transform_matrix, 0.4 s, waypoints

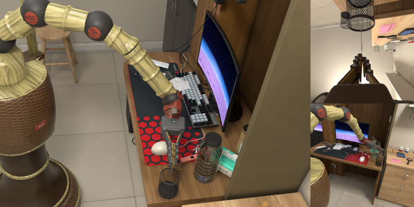R 824 98 204, 55 -79 -26, 82 57 0, 1. Camera 1196 -675 1193, -40 65 -65, 82 57 7
matrix: -0.151 0.819 0.553 0.824 0.217 0.573 -0.790 0.098 -0.964 0.001 -0.264 0.204; gripper: 0.001

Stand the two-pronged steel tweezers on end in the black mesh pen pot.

matrix: -0.147 0.818 0.556 0.827 0.213 0.575 -0.790 0.098 -0.966 0.003 -0.258 0.129; gripper: 0.000
